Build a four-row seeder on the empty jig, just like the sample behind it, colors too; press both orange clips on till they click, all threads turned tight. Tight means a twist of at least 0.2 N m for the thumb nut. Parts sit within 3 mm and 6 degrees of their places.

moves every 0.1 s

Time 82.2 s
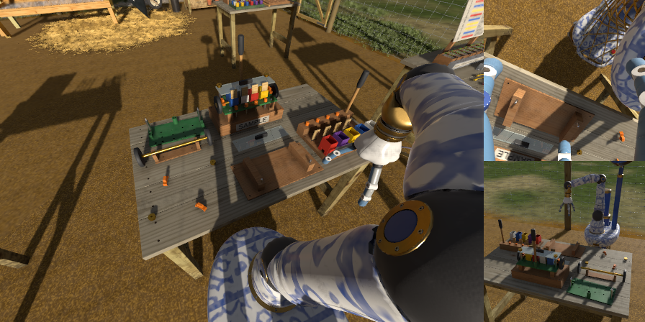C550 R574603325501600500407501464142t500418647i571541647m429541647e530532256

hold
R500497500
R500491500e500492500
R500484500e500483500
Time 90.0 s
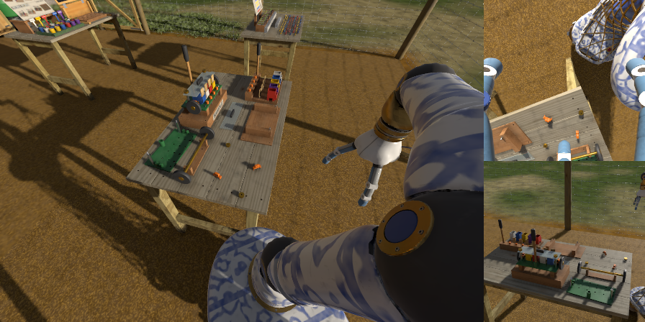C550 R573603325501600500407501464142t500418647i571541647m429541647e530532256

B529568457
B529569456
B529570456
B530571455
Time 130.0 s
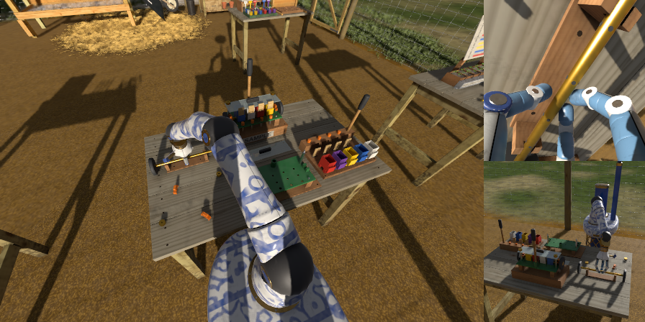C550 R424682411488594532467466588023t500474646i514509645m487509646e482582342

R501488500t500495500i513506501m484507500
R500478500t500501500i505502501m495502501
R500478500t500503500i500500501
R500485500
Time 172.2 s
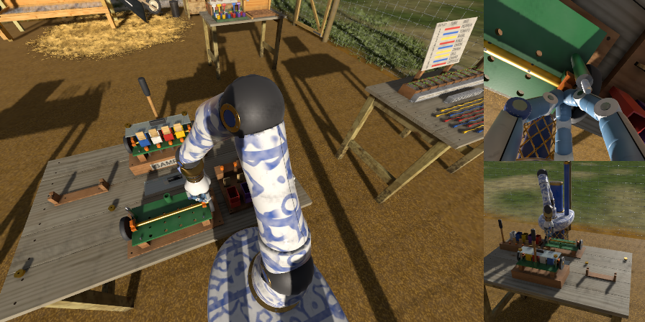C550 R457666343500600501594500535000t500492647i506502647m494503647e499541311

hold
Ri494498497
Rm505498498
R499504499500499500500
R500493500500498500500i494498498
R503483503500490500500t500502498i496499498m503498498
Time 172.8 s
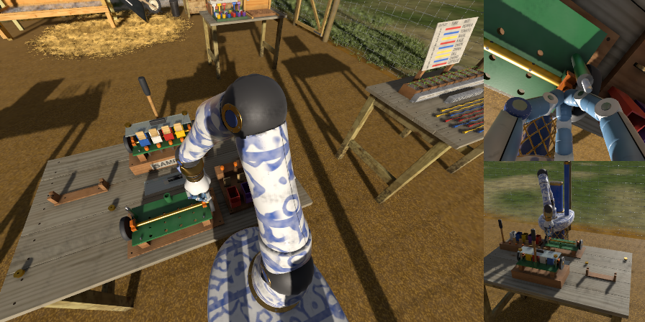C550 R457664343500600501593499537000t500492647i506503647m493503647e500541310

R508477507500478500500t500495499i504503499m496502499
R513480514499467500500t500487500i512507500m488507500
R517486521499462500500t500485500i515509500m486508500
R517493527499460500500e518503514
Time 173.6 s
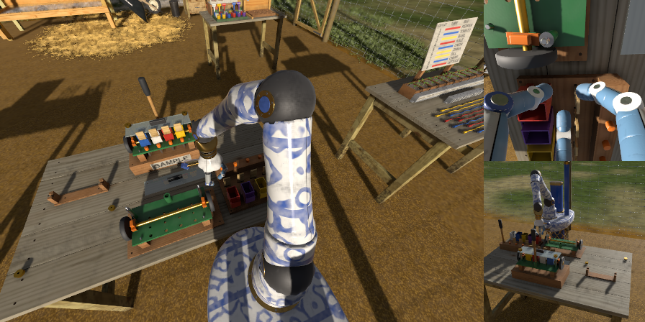C550 R468659363500600500512500599032t500476647i520512647m479511647e513543319

R506512536500460500500t500501500i499499500m501500500e511521530
R506514536501459500500e512523530
R507515536501459500500
R506514535501462500500
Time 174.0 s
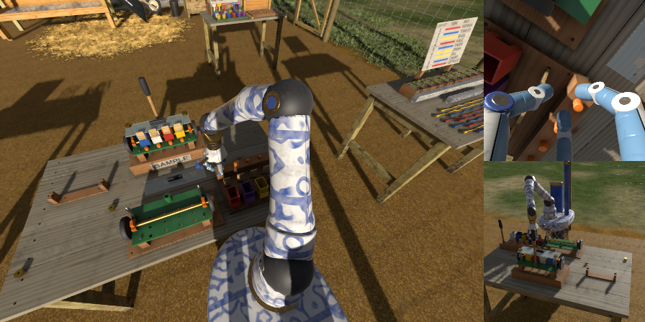C550 R471665379500600500454500589030t500477647i520511646m480511647e518553332

R504513533500466501500
R503511527500471500500
R503509520501478500500
R502505512501487500500
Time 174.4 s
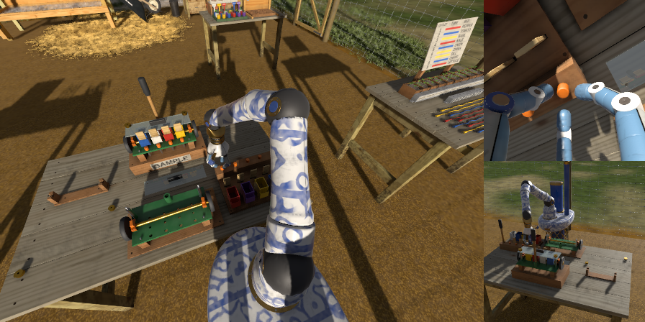C550 R472669389500600500424500565030t500477647i520511646m480511647e521563340

R501502505501494500500
hold
hold
hold
hold
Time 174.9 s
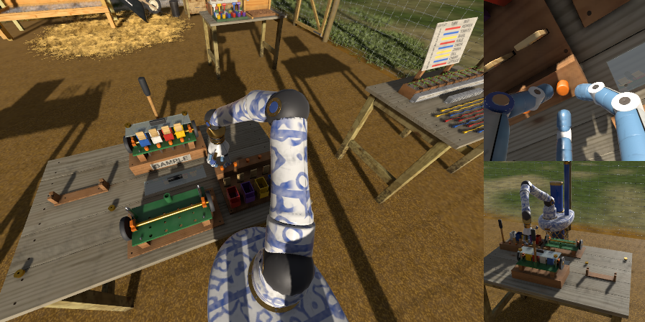C550 R472669390500600501422500563030t500477647i520511646m480511647e522564341

R501508500500501500500
R502516500t500503500i498499500m503499500
R501519500t500505500i496498500m505498500
R501515500t500505500
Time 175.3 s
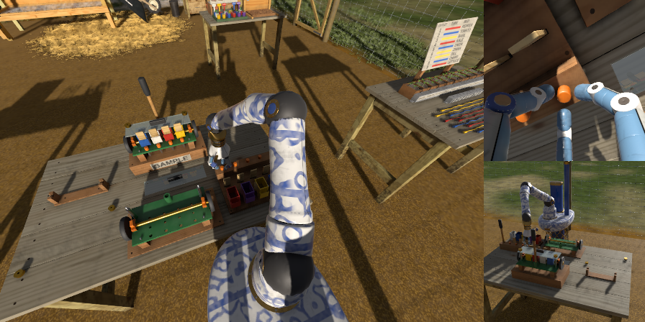C550 R473675390500600500423500564026t500479647i518510647m482511647e521566342

R501509500t500505500i496498500m505497500
Rt500505500i496498500m505497500
Rt500505500i496498500m505497500
Rt500505500i496497500m505497500
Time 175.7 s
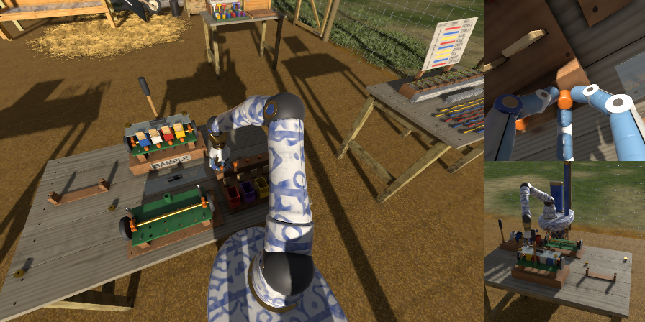C550 R473677390500600501423500564015t500485647i514508647m487508647e521567343

Rt500503499i497498499m504497498
Rt500508495i490494494m511493493
Rt500513492i483490489m518490488
Rt500515491i481489487m519489487
R500498500i482490488
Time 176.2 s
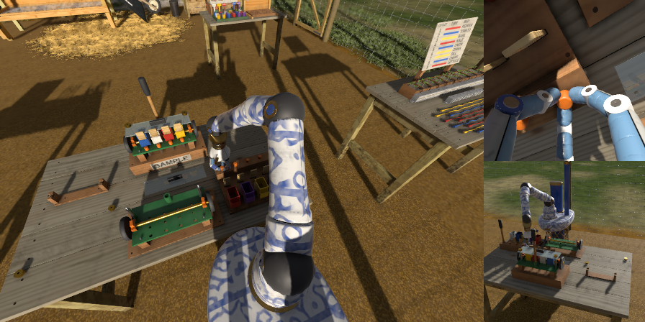C550 R473677390500600501423500564012t500487646i513507646m488507646e521567343

R500488500t500514493i482490489
R500478500e506491494
R500472500
R499471499
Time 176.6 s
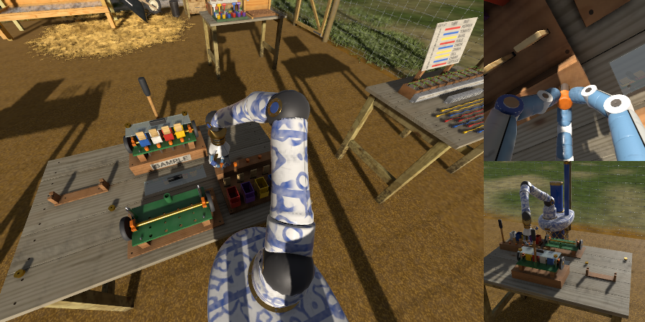C550 R473669390500600501423500564012t500487646i513507646m488507646e522564341

R493472492
R484475483
R474481472
R466487463
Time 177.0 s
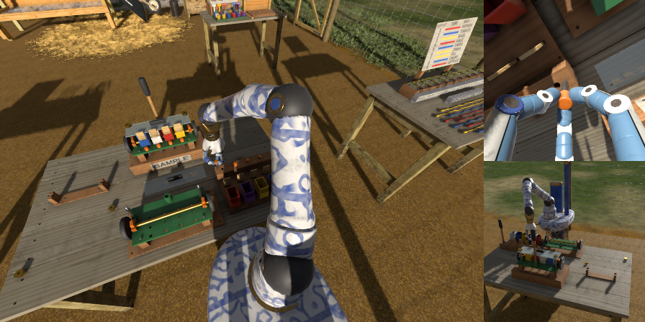C550 R467659383500600501423500564012t500487646i513507646m488507646e520557335

R463490459
R462491458e483491488
R463493457
R464494457
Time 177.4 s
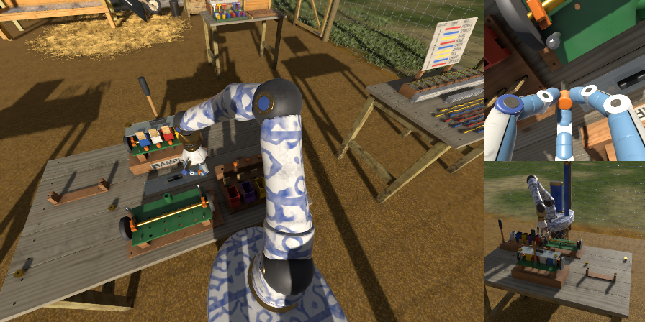C550 R451655366500600501423499564012t500487646i513507646m488507646e512552330

R465494456
R466495455
R467497454
R467499454
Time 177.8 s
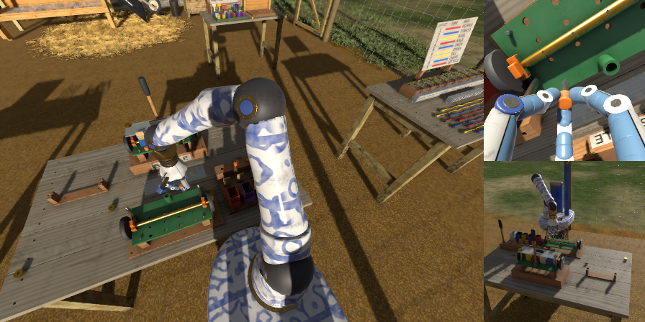C550 R436653347500600501423500564012t500487646i513507646m488507646e502549324

R468502453e478500492
R468504453
R468507454
R469510456
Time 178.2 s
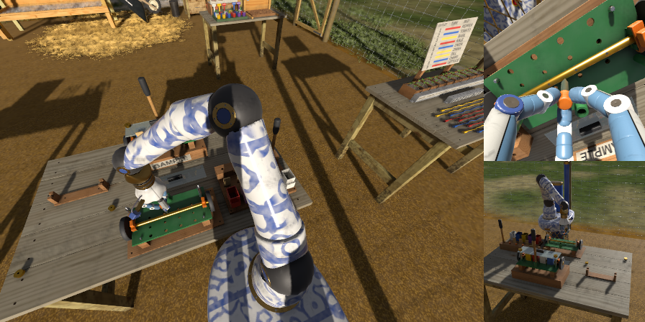C550 R422655328500600501423500564012t500487646i513507646m488507646e491550320

R473511461
R476510468
R481508476
R486507482
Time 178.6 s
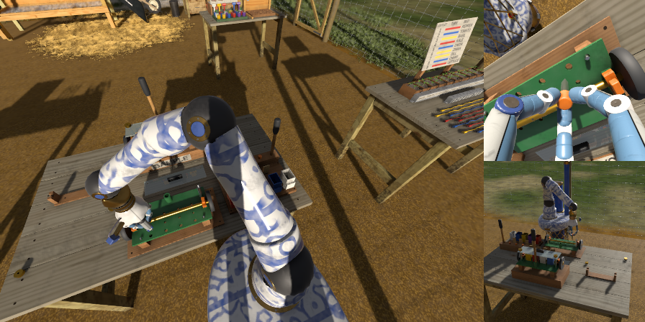C550 R412660314500600500423500564012t500487646i513507646m488507646e481554317

R493504490
R498501496
hold
hold
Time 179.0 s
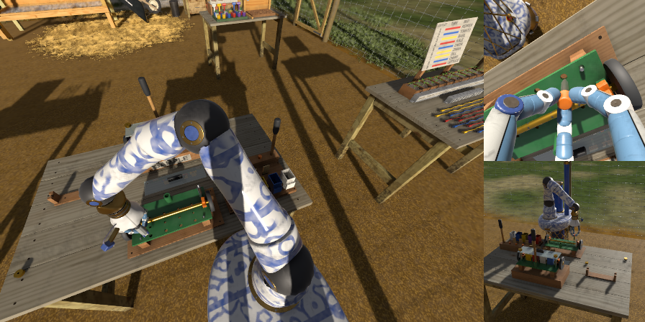C550 R410661311500600500423500564012t500487646i513507646m488507646e478554316

R501504501
R501508501
R501511501
R501513500e495507505
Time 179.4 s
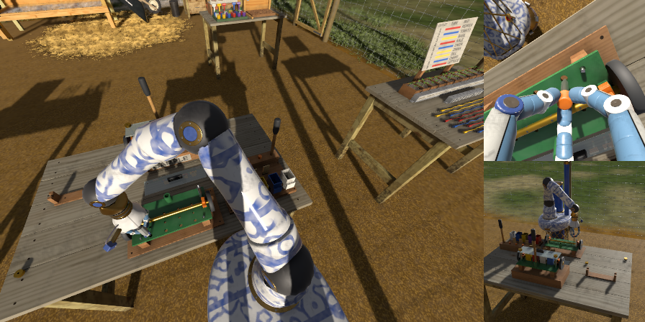C550 R410664311500600500423500564012t500487646i513507646m488507646e478556317

R501515500e495508505
R500516500e494508504
R500515500e493507502
R500515500e493507502
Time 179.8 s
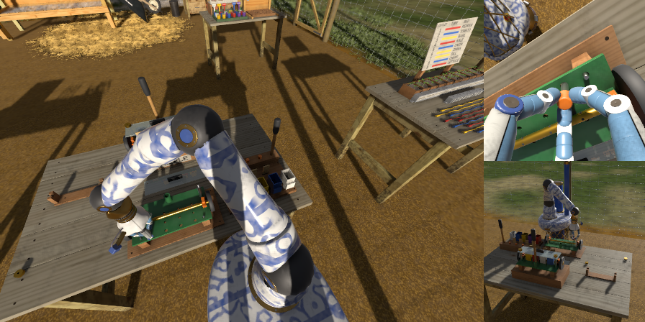C550 R410670311500600500423500564012t500487646i513507646m488507646e475559319

R500515500i482491489m517489489e493507502
R501513500e495506502
R501508500e497504501
Re499502500
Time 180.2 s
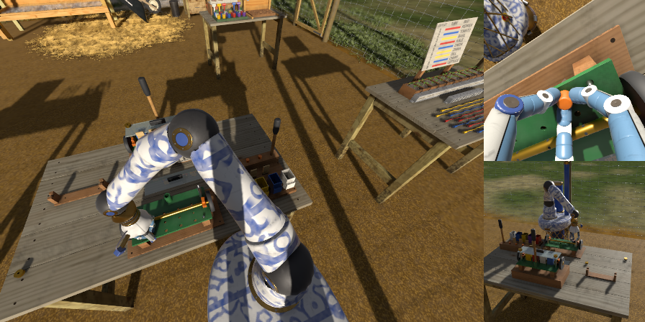C550 R410676311500600500423500564012t500487646i512507646m488507646e473561320

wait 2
R500500500t500511495i487493493m514491492
R500501500t500504499i495497498m505497498
Rt500499500i501500500m499500500
R500498500i501501500m499501500
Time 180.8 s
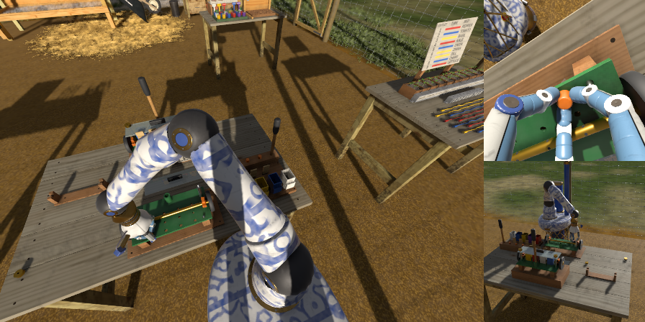C550 R410676311500600500423500564015t500485647i514508647m487507647e473561320

R500489501t500498499i501501499m499501499
R502478505t500498499i502501499m498501499
R510475519t500494500i505503500m495503500
R518478535t500494500i506503500m494504500
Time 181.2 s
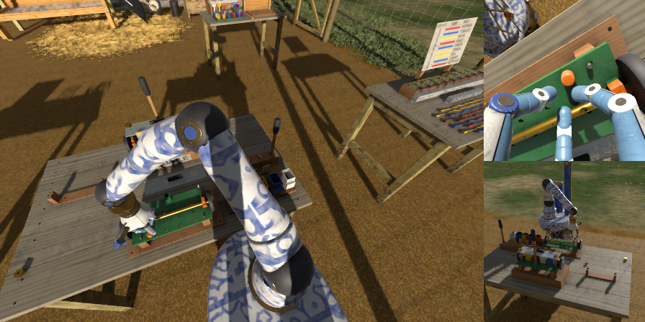C550 R413668317500600500423499564022t500481646i517510646m484509646e478558320

R523484545i504502501
R525488549e528495516
R525491549e527498516
R525492549e525500515
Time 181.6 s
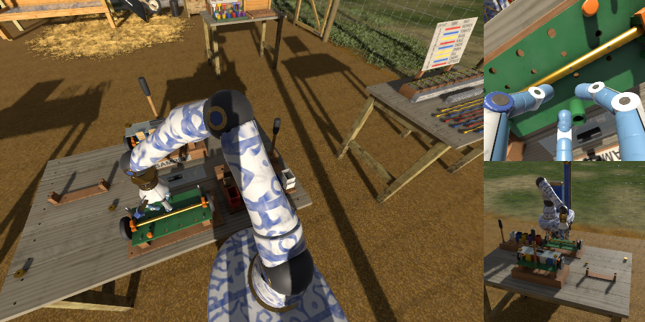C550 R423663337500600500423500564029t500478646i520511647m480512646e489555325

R527492550e525501513
R529493549e524501512
R531496546e524502511
R534498545e524503511
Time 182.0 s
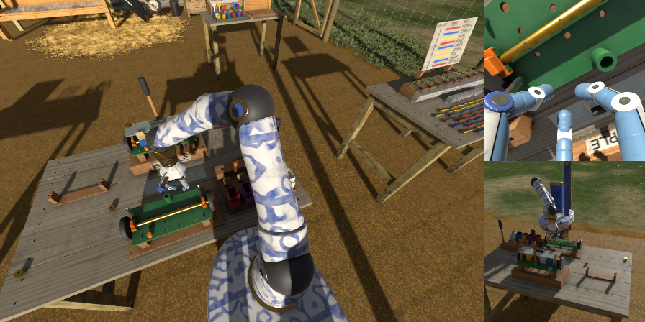C550 R436660357500600500423500564030t500478646i520511647m480512646e500556331

R537501542e525503510
R540503540e525503509
R542506537e525503508
R544507535e526504508
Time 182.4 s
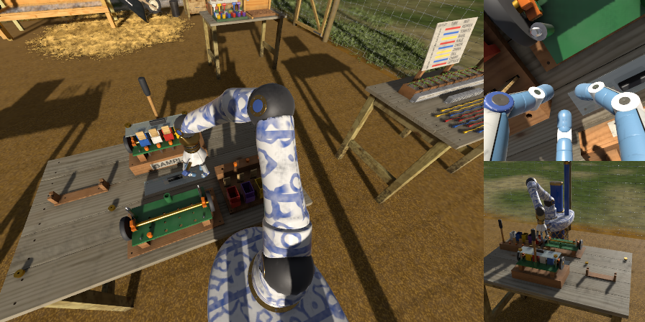C550 R453662373500600500423500564030t500478646i520511647m480512646e511557335

R545508533e526505507
R545509531e526506507
R546509530e525508506
R546509529e525508506
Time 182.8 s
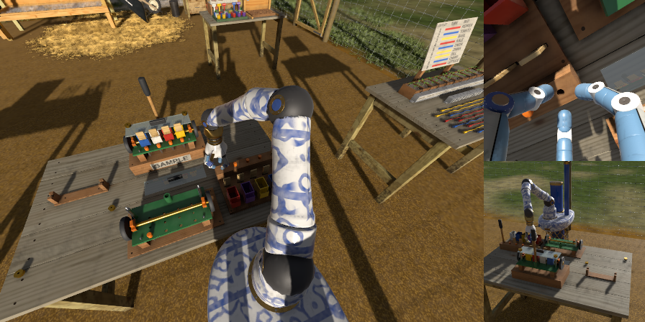C550 R473666386500600500423500564030t500478646i520511647m480512646e522560338

R541509526
R534508522
R526506517
R520504512
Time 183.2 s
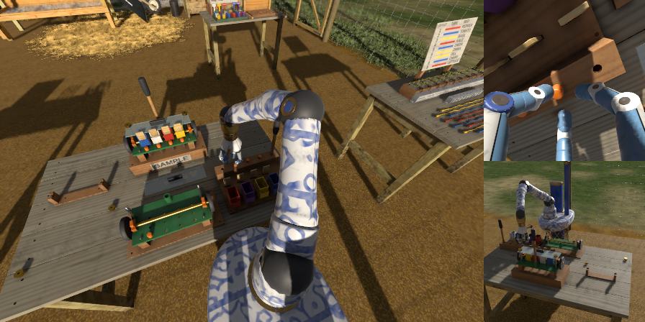C550 R486669395500600500423500564030t500478646i520511647m480512646e530564340

R511501507
hold
R500500500
hold
R500501500
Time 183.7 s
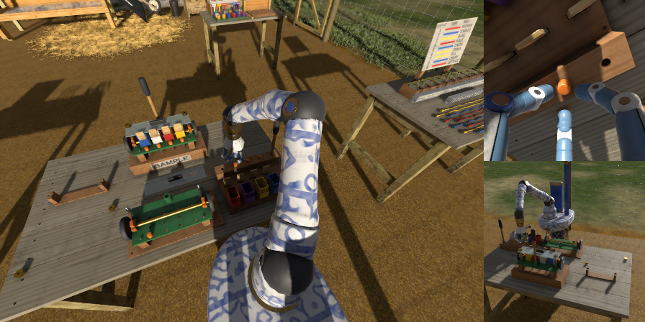C550 R488669396500600501423500564030t500478646i520511647m480512646e531564340

R500508500
R500516500t500502501i497499500m502499501
R501518500t500504501i495498500m504498501
R500515500i495497500m504497500
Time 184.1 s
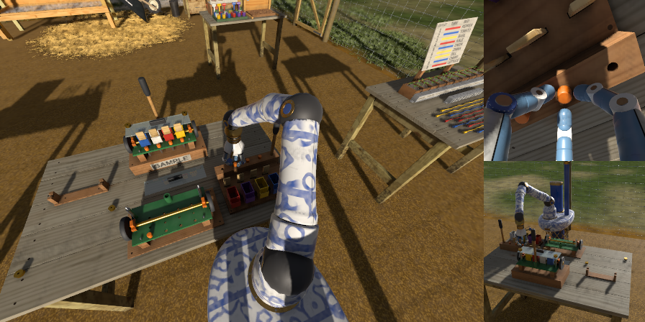C550 R488675396500600500423500564024t500480647i517510647m482511647e530567342

R500509499t500506500i495497500m505497500
Rt500506500i495497500m505497500
Rt500506500i495497500m505497500
Ri497498500m505497500
